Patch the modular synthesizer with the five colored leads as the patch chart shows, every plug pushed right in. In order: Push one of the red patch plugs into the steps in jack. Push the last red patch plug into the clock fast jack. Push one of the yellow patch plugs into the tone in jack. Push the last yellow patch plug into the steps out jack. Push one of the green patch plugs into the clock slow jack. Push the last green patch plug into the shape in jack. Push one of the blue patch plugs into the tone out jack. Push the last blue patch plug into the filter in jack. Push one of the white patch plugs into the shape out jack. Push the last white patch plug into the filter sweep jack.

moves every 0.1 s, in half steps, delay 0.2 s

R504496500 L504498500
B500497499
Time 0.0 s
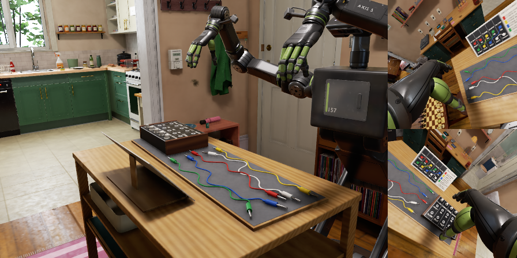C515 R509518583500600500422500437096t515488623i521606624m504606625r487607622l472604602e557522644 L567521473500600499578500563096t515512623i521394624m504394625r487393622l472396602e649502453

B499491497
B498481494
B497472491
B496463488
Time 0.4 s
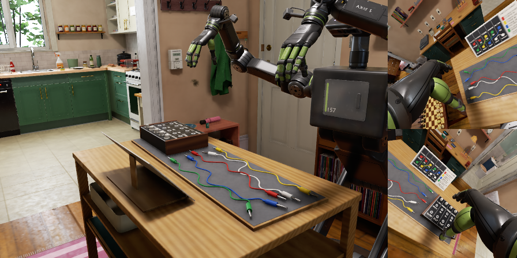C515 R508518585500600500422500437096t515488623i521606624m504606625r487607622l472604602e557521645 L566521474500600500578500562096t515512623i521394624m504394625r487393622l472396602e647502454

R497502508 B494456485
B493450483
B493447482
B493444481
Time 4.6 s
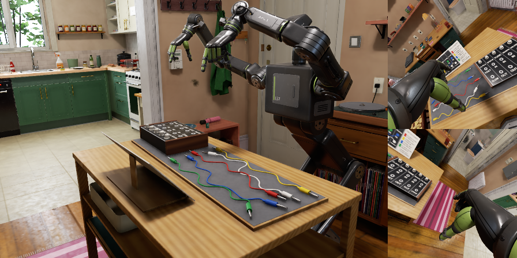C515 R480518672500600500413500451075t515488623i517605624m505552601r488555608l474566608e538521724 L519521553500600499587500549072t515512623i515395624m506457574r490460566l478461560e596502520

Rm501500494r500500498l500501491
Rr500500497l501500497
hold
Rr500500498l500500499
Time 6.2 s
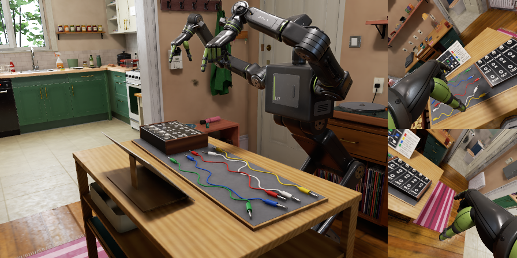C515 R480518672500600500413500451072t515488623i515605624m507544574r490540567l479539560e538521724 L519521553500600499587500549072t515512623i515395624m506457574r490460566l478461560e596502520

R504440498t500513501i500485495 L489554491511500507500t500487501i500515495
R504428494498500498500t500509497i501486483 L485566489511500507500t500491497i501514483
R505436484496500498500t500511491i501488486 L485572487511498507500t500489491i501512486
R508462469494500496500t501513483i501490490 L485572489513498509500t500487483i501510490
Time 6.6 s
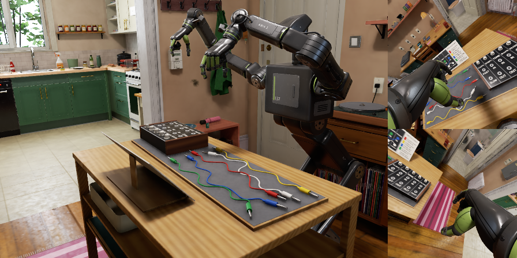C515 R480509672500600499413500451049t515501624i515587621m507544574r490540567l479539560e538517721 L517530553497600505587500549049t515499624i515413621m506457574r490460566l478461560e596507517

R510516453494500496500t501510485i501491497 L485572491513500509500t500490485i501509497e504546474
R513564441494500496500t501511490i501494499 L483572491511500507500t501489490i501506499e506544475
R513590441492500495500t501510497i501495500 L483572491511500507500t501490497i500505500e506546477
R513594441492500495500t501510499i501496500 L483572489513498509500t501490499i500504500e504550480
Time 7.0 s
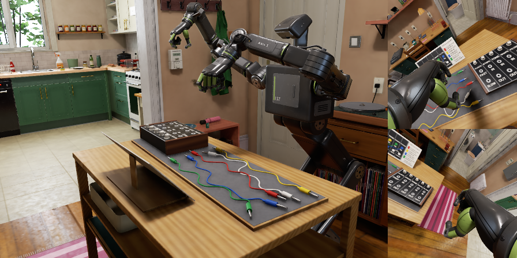C515 R482507664503600495413500451027t516516608i517572608m507544574r490540567l479539560e536512717 L513546551491599513587501549027t516484608i517428608m506457574r490460566l478461560e597517510

R513594441492500497500t499502499i500496499r500500499l500500499 L485574489513498509500t500499499i501504499m500500499r500500499e505552482
R515594439492500497500t500499500i500498500l500501500 L485572487513500509500t500501500i500502500m500499500r499500500e507548483
R515594441492500495500t500501500 L485572489511500509500t500499500r500500501e507548485
R514594443494500494500t501503500l500500501 L483572489511500507500t501497500r500500501
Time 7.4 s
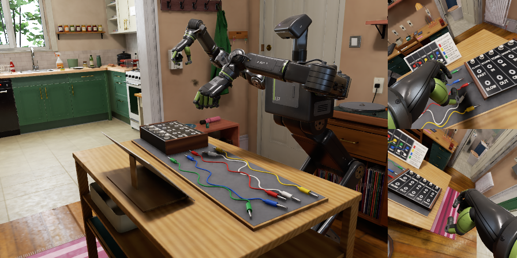C515 R484527651505599489413500451016t517524606i517567607m507544574r490540566l479539559e535521721 L508562550486596522587501550016t517476606i517433607m506457574r490460566l478461560e598528506

R512592445492500497500t500502499i500497499e496522504 L483572489513500507500i500501500
R512590447492500497500t500507498i501492497m500500498r500501498l500500498e496514500 L483572487513498509500t501494498i502508497m500500498r500500498l501500499
R512574455494500496500t500501500i500501500m499500500r500501500l501500500 L485574489511498509500t500499500i500501500m500501500r500500499l501500500
R509552467496500498500i499503501m500500501r500500501 L485572491511500509500i500498500
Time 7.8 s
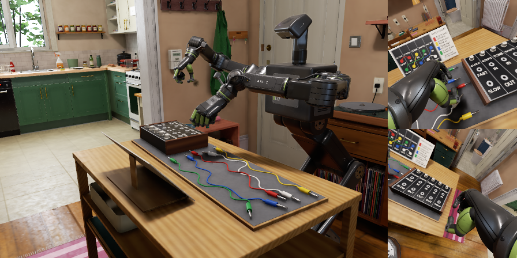C515 R486548639509598484413500451013t517526606i518565607m507544574r490540566l478539560e534527722 L504578548481593531587501550014t517474606i517434608m506456574r490460566l478461559e599539503

R505524484 L487562491513500509500m500500501r500500501
R504506496498500500500 L489552491511498507500
R504498500 L491538493508498505500
L494526496506500506500
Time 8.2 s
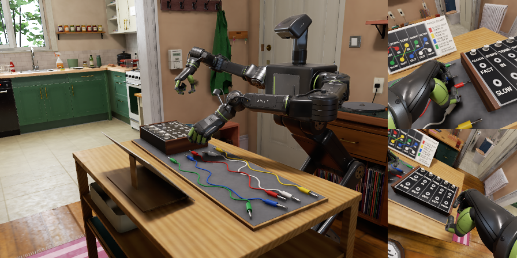C515 R487558632510598482413500451013t517527606i517567608m507544574r490540566l479539560e533529722 L500593546475589539586502551013t517473606i518433607m506457574r490460566l479461559e601550502

L498512498
L502504498
hold
hold
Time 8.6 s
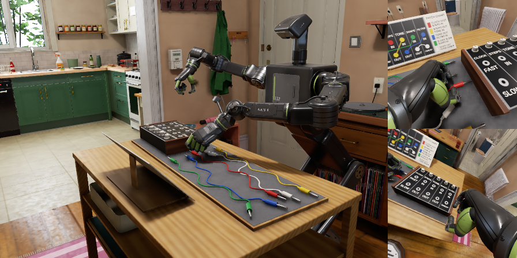C515 R487558633510598481413500451013t517527606i517567608m507544574r490540566l479539560e533529722 L498598546473587542586503551013t517473606i518433607m506456574r490460566l479461559e602555502

hold
hold
L504496500
R504494500 L504494500
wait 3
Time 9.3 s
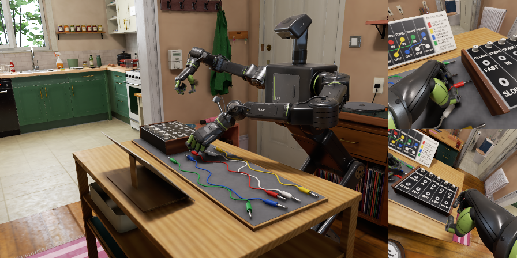C515 R487558633510598481413500451013t517527606i517567608m507544574r490540566l479539560e533529722 L499598546473587542586503551013t517473606i518433607m506456574r490460566l479461559e602555502

L500506504
L499514510
L499520512e491506507
L499522512
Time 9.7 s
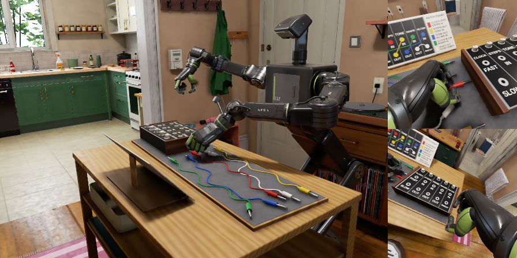C515 R487557633510598481413500451013t517527606i517567608m507544574r490540566l479539560e533529722 L498599546473587542586503551013t517473606i518433607m506456574r490460566l479461559e602555502

R504498498 L501522508
L502520504t500495500i500504500
L502514502
L502508500i500504500
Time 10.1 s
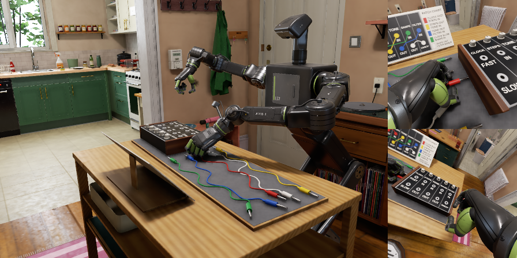C515 R487558632510598481413500451013t517527606i517567608m507544574r490540566l479539560e533529722 L498604549473587542586503551013t517473606i518433607m506456574r490460566l479461559e600557503

L504506500t500498500i500505500
Li500500501
Lt500499500i500499500
Lt499498500
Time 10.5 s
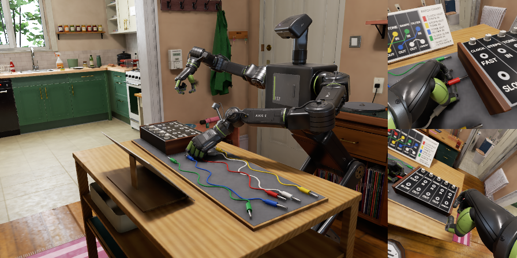C515 R487557632510598481413500451013t517527606i517567608m507544574r490540566l479539560e533529722 L498605549472586542586503551005t518467606i518438608m506456574r490460566l479461559e600559504

Lt499497501
Lt499497501
hold
Lt499499500
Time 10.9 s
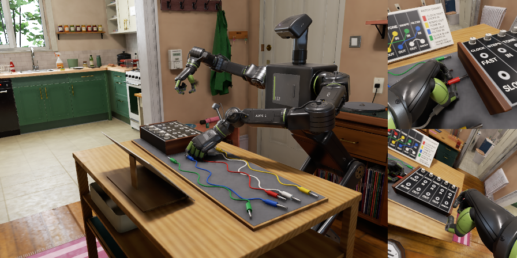C515 R487557632510598481413500451013t517527606i517567608m507544574r490540566l479539560e533529722 L498605549472587542586503551003t519465606i518437607m506456574r490460566l479461559e600559504

hold
Lt499504500
Lt499501499i500503499m500500499r500500499l500500499
Lt500496497i501507497m500500497r500500497l500500498
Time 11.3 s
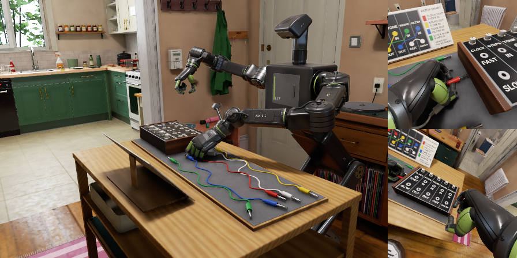C515 R487557632510598481413500451013t517527606i517567608m507544574r490540566l479539560e533529722 L498605549472587542586503551001t519463606i518436607m506456574r490460566l479461559e600559504

Lt500491495i502511495l500500497
Lm500500497r500500497
Lt501491496m500500497r500500497l501499497
Lm500500497r500500497
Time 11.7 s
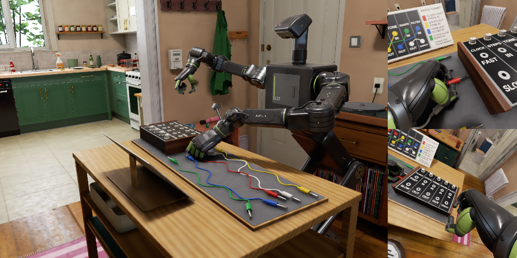C515 R487557632510598481413500451013t517527606i517567608m507544574r490540566l479539560e533529722 L498605549472587542586503551001t518464605i518439607m506456572r490460564l479461557e600559504

Lt500491496
L504500498t500496498i501504499m500501500r500499500
L502498500t500501500i500499500m500500502r500500502l500501501
L502496500t500503500i500497500
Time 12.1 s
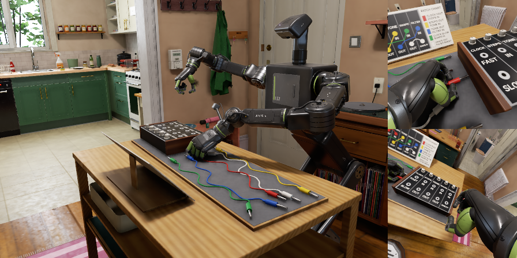C515 R487557632510598481413500451013t517527606i517567608m507544574r490540566l479539560e533529722 L498605549472587542586503551001t518464606i518439607m507456568r490460561l479460555e600559504

L502494500t500505501i499495500
L504488498l500500501
L504482498i500498500
L504474494t500501500
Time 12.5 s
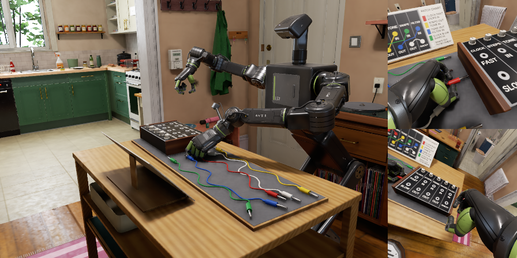C515 R487558632510598481413500451013t517527606i517567608m507544574r490540566l479539560e533529722 L498605549473587542586503551007t518468606i518435607m506456570r490460563l479461556e600558504

L503468490t500503500m500500501r500500501l500500501
L503470486t499503500i499500500m500500503r500500502l500500502
L505480486t499503500i499499501
L505488490t499502500r500500502l500500502
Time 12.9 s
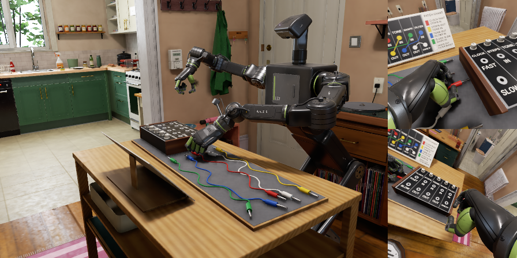C515 R487557632510598481413500451013t517527606i517567608m507544574r490540566l479539560e533529722 L498600547472587542586503551009t518470606i518434607m506456571r490460563l479461557e601556503

Lm500500501
Lm500500501
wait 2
L504480500
L506458502e502476496
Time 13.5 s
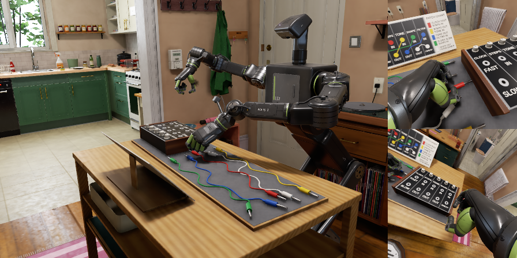C515 R487557632510598481413500451013t517527606i517567608m507544574r490540566l479539560e533529722 L498598546473587542586503551012t517472606i517433608m507456574r490460566l478461559e602555502

L515434507e504462494
L525420514e509460491
L538410523e515456489
L551410530e517454491
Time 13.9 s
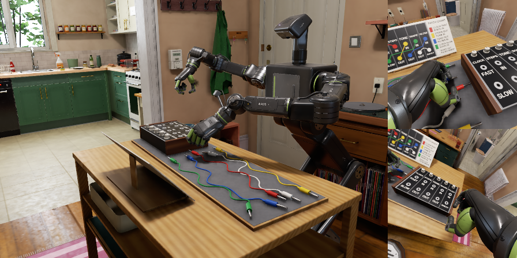C515 R487558632510598481413500451013t517527606i517567608m507544574r490540566l479539560e533529722 L500590546472587542586503551012t517472606i517433608m507456574r490460566l478461559e602550501

L555422530e519462490
L552440528502500500500e517472493
L542456523e514478495
L531472518e506484500
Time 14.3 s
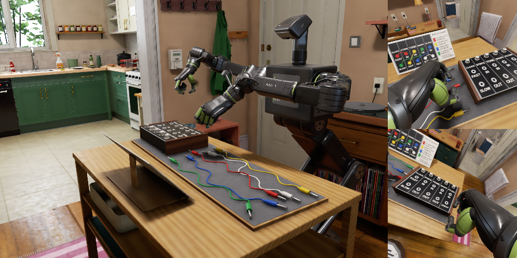C515 R487557632510598481413500451013t517527606i517567608m507544574r490540566l479539560e533529722 L509572552472587541586503551012t517472606i517433608m507456574r490460566l478461559e606542499

L517484509
L508492501
L504498500
hold
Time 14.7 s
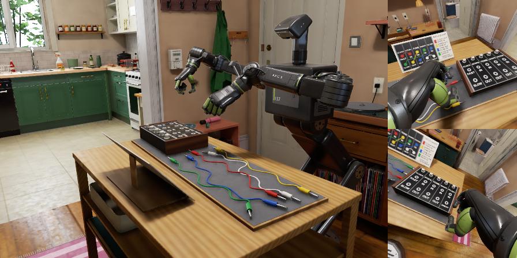C515 R487558632510598481413500451013t517527606i517567608m507544574r490540566l479539560e533529722 L515566556472586542586503552012t517472606i517433608m507456574r490460566l478461559e608538498

hold
L502498500
B501504500
B505515500
B511530500
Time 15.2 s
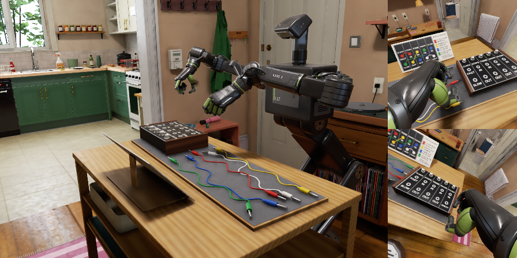C515 R487557632510598481413500451013t517527606i517567608m507544574r490540566l479539560e533529722 L516566556472586542586503551012t517472606i517433608m507456574r490460566l478461559e608538498

B516542500
B519549501
B518550501
B516543500
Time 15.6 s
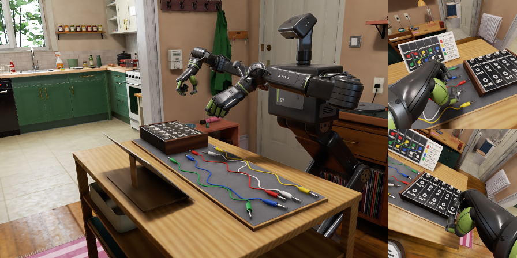C515 R490557618510598481413499451013t517527606i517567608m507544574r490540566l479539560e535528710 L518565541472586542586503551012t517472606i517433608m507456574r490460566l478461559e611538486

B511531500
B506515500
hold
hold
